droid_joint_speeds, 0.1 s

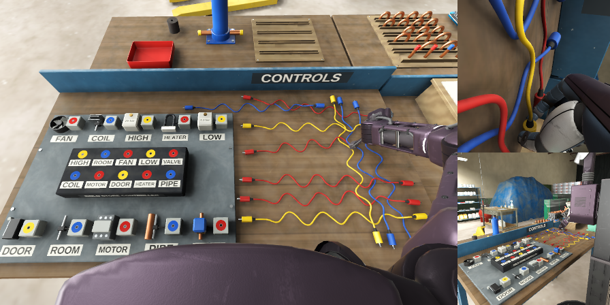R joints 67 53 -121 60 6 -44 67, 531 -537 10, 0 -80 -61, 100 -1 1, 4, tips 12 28 104, 13 51 105, 5 37 59, -8 34 53, -17 33 48. Torso joints 725. Base. Head 0 62. Camera 115 -3 607, 47 0 -88, 0 -100 0

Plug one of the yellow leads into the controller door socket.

[0.27, 0.25, 0.02, 0.49, 0.09, -0.22, -0.27, 0.99, 0.000, 0.000, 0.000, 0.000, 0.000, 0.000, 0.000, 0.001, -0.014, 0.000, 0.000, 0.000, 0.000, 0.000, 0.000, 0.000, 0.000, 0.000, 0.00, 0.00, 0.00]
